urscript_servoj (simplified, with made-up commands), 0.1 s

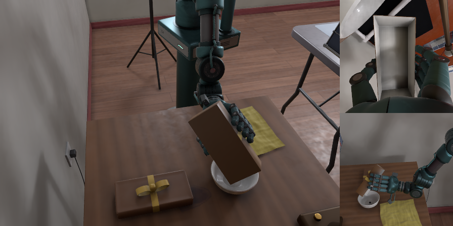R joints -63 65 92 0 -77 -54, 408 758 146, 45 87 19, -77 27 58, 80, tips 0 -52 144, 35 48 146, 12 46 146, -12 45 147, -35 44 147. Camera 741 1080 638, -36 -65 -67, -87 49 -1
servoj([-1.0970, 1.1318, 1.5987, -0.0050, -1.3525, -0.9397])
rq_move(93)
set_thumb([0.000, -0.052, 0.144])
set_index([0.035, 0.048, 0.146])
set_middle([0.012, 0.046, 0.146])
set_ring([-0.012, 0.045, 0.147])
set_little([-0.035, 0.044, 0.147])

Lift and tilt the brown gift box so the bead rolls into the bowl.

servoj([-1.0980, 1.1163, 1.6028, 0.0042, -1.3196, -0.9217])
rq_move(123)
set_thumb([0.000, -0.039, 0.144])
set_index([0.035, 0.041, 0.146])
set_middle([0.012, 0.041, 0.146])
set_ring([-0.012, 0.041, 0.147])
set_little([-0.035, 0.040, 0.147])
